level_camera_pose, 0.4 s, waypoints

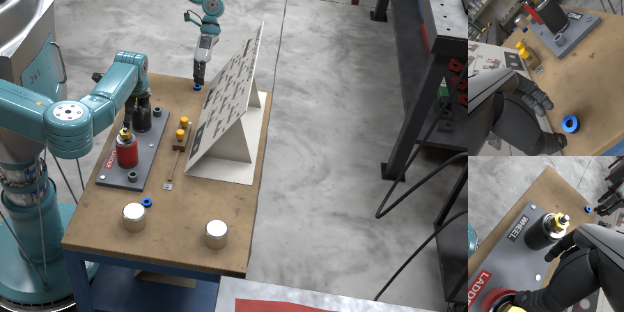R -189 1006 1117, -8 95 -29, 26 31 92, 39, tips 26 11 124, 15 87 125, 7 43 74. L -24 1072 1428, 0 100 0, 14 0 99, 38, tips 15 -20 125, 22 -73 126, 5 -73 125. Base. Camera 1123, 6 71 71, 100 -8 0
R453751529492595471526531592039t500500500i500500500m500500500 L494768607500600500514500599038t500500500i500500500m500500500 B500500500

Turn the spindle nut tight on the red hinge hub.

R449752521500595470501530595044t485495500 L494768607500600500514500599039
